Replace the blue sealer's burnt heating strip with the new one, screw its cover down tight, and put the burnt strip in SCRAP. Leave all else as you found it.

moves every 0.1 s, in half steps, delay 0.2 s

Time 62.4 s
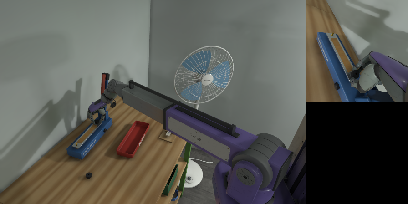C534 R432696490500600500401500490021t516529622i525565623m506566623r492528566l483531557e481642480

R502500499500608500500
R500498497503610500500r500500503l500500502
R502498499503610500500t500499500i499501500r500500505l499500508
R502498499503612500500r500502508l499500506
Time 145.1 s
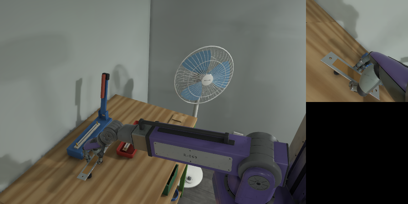C534 R440700425500600500406500534034t515520622i524569623m507569623r492528565l483531557e495645409

R482450551498502501500
R473454578
R465466600498502501500
R462478608498502501500t504529490r500501498l501500500
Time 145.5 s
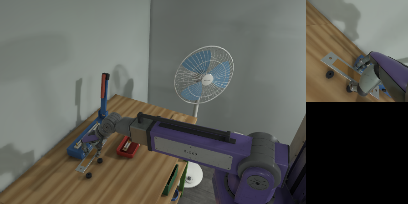C534 R437693432500600500406500535034t515520622i524569623m507569623r492528565l483531557e493640413

R461490611
R463496607500502503500
R464500596
R472504580
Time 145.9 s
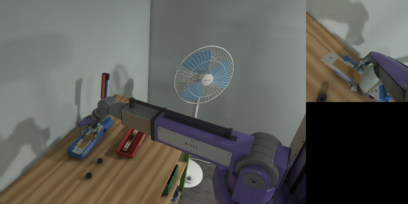C534 R429689453500600498407500536034t515520622i524569623m507569623r492529564l483531556e484635432

R481510556501502502500
R489518534
R495522517
R501520507
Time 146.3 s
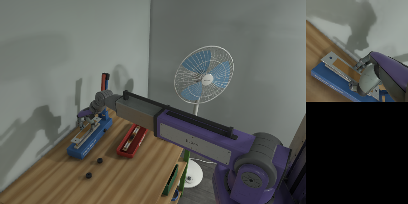C534 R423690468499600498407499537034t515520622i524569623m507569623r492529564l483531556e477636447

R503514500
hold
hold
hold
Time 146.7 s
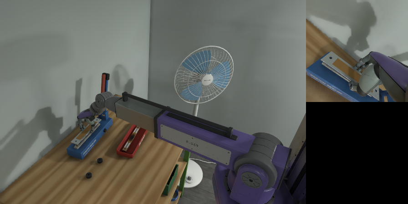C534 R423694470498600498407499537034t515520622i524569623m507569623r492529564l483531556e476639449

R503500500
R503502500500498500500
R503504500
R503506500
R503506500
R501506502
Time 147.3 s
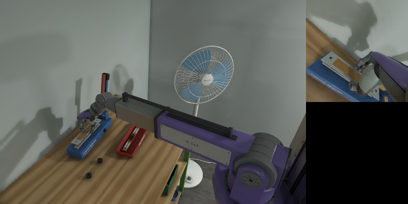C534 R423694469498600498407499536034t515520622i524569623m507569623r492529564l483531556e476640449

R501506502
R503506500
hold
hold
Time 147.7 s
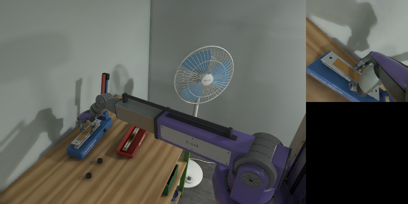C534 R423695470498600498407499536034t515520622i524569623m507569623r492529564l483531556e476641449

hold
R500504500
R500510500
R503514500
R503514500499500498500
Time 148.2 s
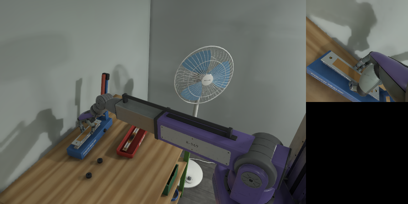C534 R423696470498600498407499536034t515520622i524569623m507569623r492529564l483531556e476642449

R503512500
R502510499i498484496
R503506500
hold
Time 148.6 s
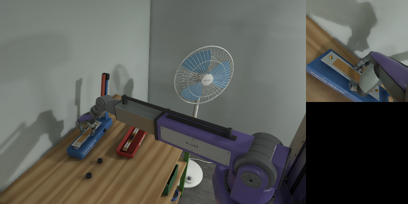C534 R423699470499600498407500536034t515520622i524569623m507569623r492529564l483531556e475644449

hold
hold
R502500499t502515497i499492499m499492498r500500499
Rt500501500i500501500m500501500r500500501
Rt500499500r499500500
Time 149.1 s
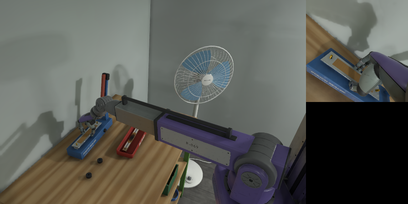C534 R423699470499600498407500536034t515520622i524569623m507569623r492529564l483531556e475644450

Rr500500499
Rt500500499i500501500m500501500r500500499
Rt500499500
Rt500496500i500505500m500505500r500500501l500500501
Rt500494500i500508500m500507500r500500503l499500505
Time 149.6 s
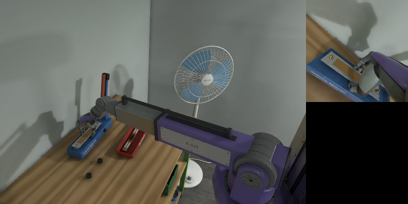C534 R423699469499600498407500536039t516517622i524571623m507572623r492529565l483531556e475644449

Rt500498500r500499506l500499507
Rt499501500r499502508l499501507
Rr499502507l500501504
Rt500502500r499502505l500501503
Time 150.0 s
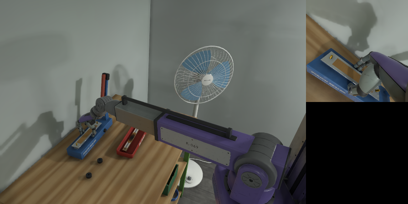C534 R423699469499600498407500536050t515513622i524579623m507578623r492528570l483530562e475644449

R503498500r500501504l500501506
Ri499500500r500501503
R503488500500498500500l500501505
R503472497
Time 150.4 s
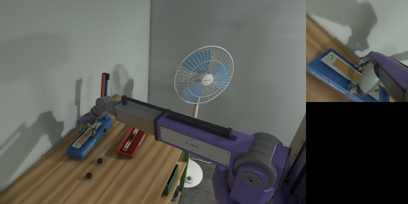C534 R423699469499600498407500536048t515516622i524579623m507579623r492531577l482532567e475644449

R513466481500490500500
R530474455501478502500
R545488435501470502500
R552498424500466500500
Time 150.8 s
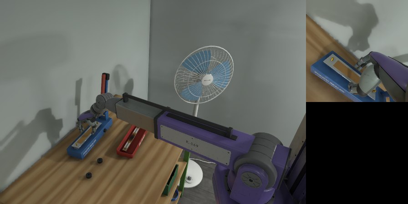C534 R424694467499600498405500531048t515516622i523579623m507579623r491532579l482532570e476640449

R551506423500464500500
R551510423502464499500
R550518426502464499500
R550528428499464498500
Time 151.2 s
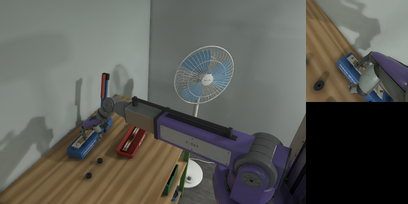C534 R434694452499600499400499508048t515516622i523579623m507579623r491532579l482532570e487640440

R542538440499468498500
R529544456499472498500
R517542473500478500500
R510536487500484500500
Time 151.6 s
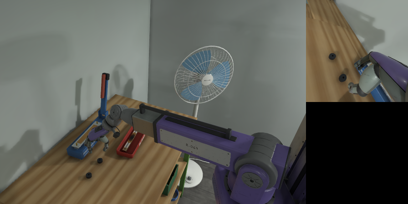C534 R443699439500600500401500485048t515516622i523579623m507579623r491532579l482532570e495643433

R506522495
hold
hold
R501502502
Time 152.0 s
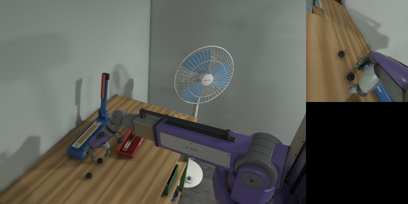C534 R444706436500600501403500476048t515516622i523579623m507579623r491532579l482532570e495649432

hold
hold
hold
R503510500t500503500i500499500m499496500
R503518500t500504500i500495500m499494500
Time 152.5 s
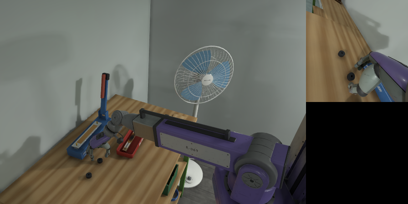C534 R444706436500600500403500476048t515516622i523579623m507579623r491532579l482532570e495649432

R503524500i500492500
R503524500i500496500m500496500
R503522500t500502500i500497500
R501516502t500503500
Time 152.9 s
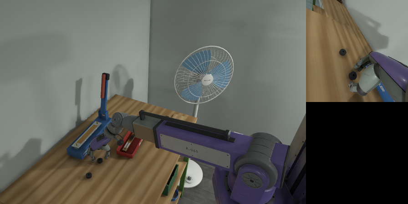C534 R444709436500600500403500476039t515519622i523574623m506573623r491532579l482532570e495652432

R501508502500498500500t500501500i500498500
Rt500507499i500495499m500496499r500499498l500500499
Rt500502500i500499500m501500500r500500499l500500501
Rm500501500
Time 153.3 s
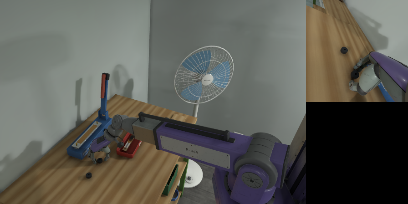C534 R444712436500600500403500475035t515521622i523572623m506571623r491532579l482532570e495654433

hold
Rt500502500i500497500m500496500
Rt500506500i500493500
Rt500509500m500495500
Rt500504500i500494499m500495500
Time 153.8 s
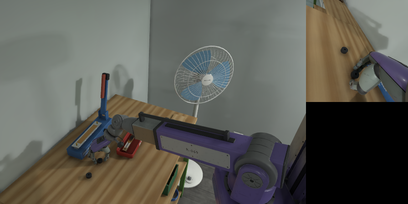C534 R444712436500600500403500475030t515525622i523569623m506569623r491532578l482532571e495654433

Rm500495500
Rt500503499i500496499m500499499
Rt501512496i499494499m500497498r500499496l501500498
Rt502515495i499494499l502499496
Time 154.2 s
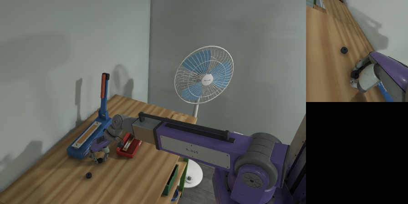C534 R444712436500600500403500475021t515528622i524564623m506564623r491532578l482532571e495654433

R503490500t501508497i499495499m500498499r500499496
R501470502t501508498i499493499m500497499r500499496l502499496
R497448515t501509497i499492498m500495498r500499496l501499496
R493432536t502511497r500499496l501499496
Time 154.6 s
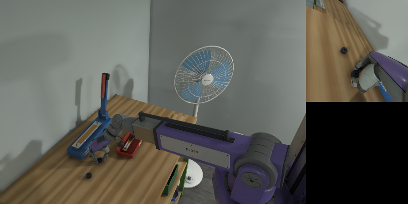C534 R444710436500600500403500475019t515531621i524564623m506565622r492531575l483531567e495654433

R489430560i499492498r500499496l501499496
R485440579t502513496r500499496l501500497
R480456593t502514495i498491498m499494498r500499496
R478468600t502512496i498492498m499495499r500499496l500501498
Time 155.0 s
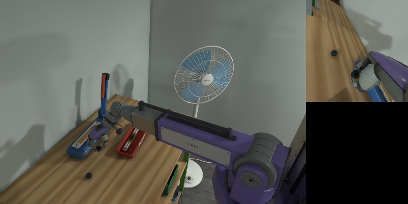C534 R442697445500600500403500475018t515531621i524563623m507564622r492529571l484530561e494644438

R478478603t502514495i498491498r500499496
R478484603t502516495i498489498m500494498r500500496l500501498
R479490604m500493497
R478494600t502516494r500500497
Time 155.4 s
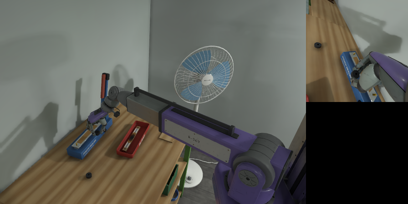C534 R437691465500600500403500475018t515531621i524564623m506564622r492528567l483530558e488637456

R481498590t502517494r500500497
R485498574
R491498556
R492500538
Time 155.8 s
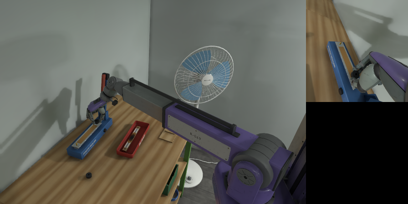C534 R433690485500600500403500475017t515531622i523563623m506563622r492528564l483531557e482636475

R496500521t502515495i499491498m500495499l501500500
R500500510t502512496i499493498m500497499
hold
hold
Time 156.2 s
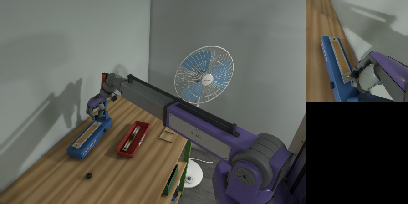C534 R431690492500600500403500475017t515531622i524563623m506563622r492528564l483531557e479636484

hold
R504506492
R504512486
R503512487
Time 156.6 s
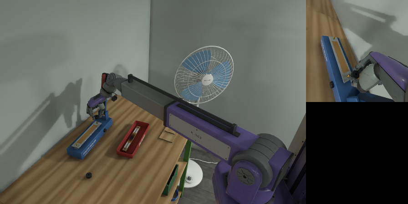C534 R431690492500600500403500475018t515531622i524563623m506563622r492528564l483531556e479636484

R502510496
R503508500
R503506500
R502506499
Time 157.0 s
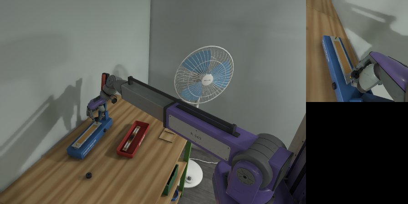C534 R431692490500600500403500475018t515531622i524563623m506563622r492528564l483531556e479638482

R502506499
R503506500
R503506500
hold
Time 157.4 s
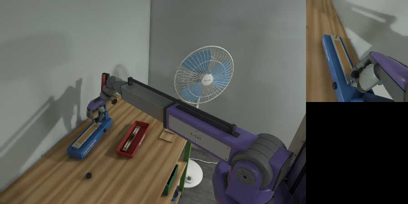C534 R431693490500600500403500475018t515531622i524563623m506563622r492528564l483531556e479639482

hold
hold
R502504499t503515495i499491498m500495498
R502508499
R503510500t503516495i498491498
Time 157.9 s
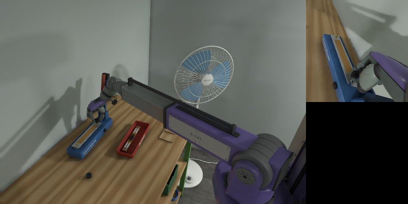C534 R431694490500600500403500475018t515531622i524563623m506563622r492528564l483531556e479640482

R503508500
hold
R502502499500504500500
R502502499500522500500
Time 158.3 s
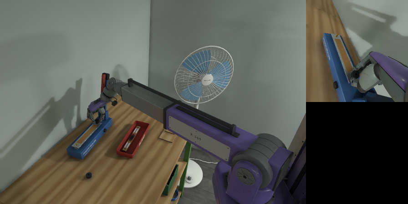C534 R431696490500600500403500475017t515531622i524562623m506563622r492528564l483531556e479641482

R502502499500544500500
R503502500500574500500t503518493i498490497m500494498
R503502500500598500500t503520492i498489497m500493498
R502502499500610500500t503522491i498487496m500492497
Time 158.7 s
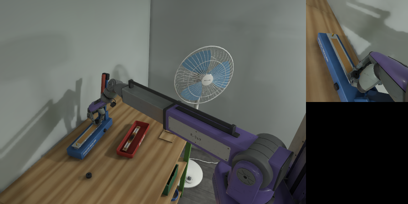C534 R431696490500600500401500490017t515531622i523562623m506563622r492528564l483531556e481641479

R502502499501612502500
R502502499503614500500
R502502499503614500500
R500502500502614499500
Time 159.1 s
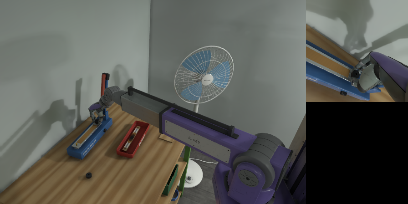C534 R431696490500600498418501558017t515532621i524563623m506563622r492528564l483531556e480641462

R501502502502614499500
R501502502503616497500
R503502500502616496500
R503502500500610497500
